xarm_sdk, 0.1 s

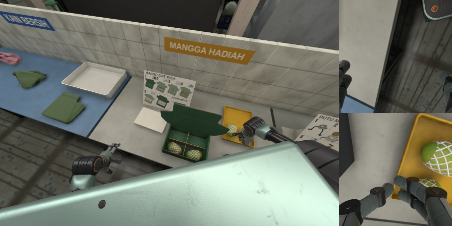R 257 -549 111, -7 -27 -96, 97 -22 0, 2, tips 0 -11 145, 12 6 147, -12 11 146. L 306 272 168, 29 0 -96, -91 30 -28, 126, tips 0 75 145, 12 -74 147, -12 -74 147. Base. Head -12 58. Camera 118 -16 854, 52 -11 -85, -21 -98 0
right.set_servo_cartesian([256.6, -548.6, 111.0, -179.7, 16.2, 77.2])
right.set_gripper_position(16)
right.move_thumb(0.0, -11.2, 145.3)
right.move_index(11.5, 6.0, 146.9)
right.move_middle(-11.5, 10.6, 146.3)
left.set_servo_cartesian([306.1, 271.6, 167.7, -163.8, 5.0, -106.6])
left.set_gripper_position(850)
left.move_thumb(0.0, 75.1, 145.4)
left.move_index(11.5, -74.1, 146.5)
left.move_middle(-11.5, -74.0, 146.5)
base.move(0.0, 0.0, 0.0)
head.move(-12.1, 58.1)

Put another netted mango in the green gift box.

right.set_servo_cartesian([257.1, -549.3, 111.0, -179.7, 16.2, 77.2])
right.set_gripper_position(52)
right.move_thumb(0.0, -17.2, 145.3)
right.move_index(11.5, 15.9, 146.9)
right.move_middle(-11.5, 16.6, 146.3)
left.set_servo_cartesian([306.0, 271.6, 167.7, -163.8, 4.9, -106.6])
left.move_middle(-11.5, -74.1, 146.5)
base.move(0.0, 0.1, 0.0)
